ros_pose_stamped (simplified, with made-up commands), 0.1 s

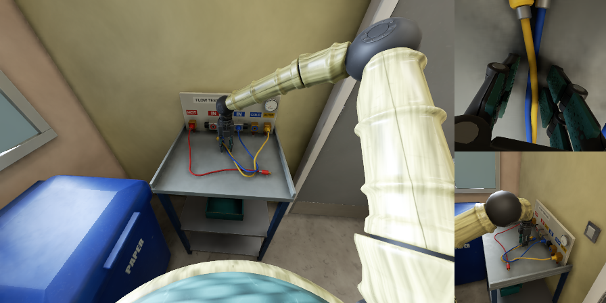R 775 -46 21, -1 0 -100, 1 -100 0, 36. Base. Head -4 40. Camera 134 -6 533, 76 -5 -65, -7 -100 0
pose: {position: {x: 0.7751, y: -0.0457, z: 0.0208}, orientation: {x: 1.000, y: 0.003, z: -0.004, w: 0.002}}
gripper: {position: 0.0357}
base: {forward: 0.0000, left: 0.0000, turn_left: 0.000}
head: {pan: -0.072, tilt: 0.704}

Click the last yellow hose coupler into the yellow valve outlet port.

pose: {position: {x: 0.7754, y: -0.0460, z: 0.0255}, orientation: {x: 1.000, y: 0.003, z: -0.004, w: 0.002}}
head: {pan: -0.069, tilt: 0.703}
